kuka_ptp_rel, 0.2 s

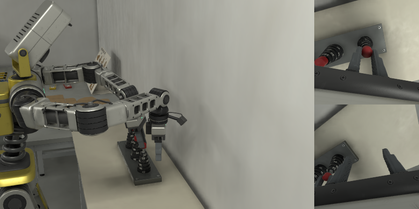R joints 104 58 -103 91 -83 88 -127, 475 -325 177, 0 0 -100, -35 -94 0, 70. L joints 94 -12 -97 65 -93 75 -132, 464 -161 143, 20 -12 -97, -51 -86 0, 23. Torso joints 459. Base. Camera 51 -1527 813, 31 89 -33, 94 -33 0

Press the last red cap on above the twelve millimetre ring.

L: PTP_REL {A1 -1.16, A2 -0.10, A3 -0.93, A4 -0.24, A5 -0.73, A6 -1.09, A7 0.09}
L: GRIP(12.7)
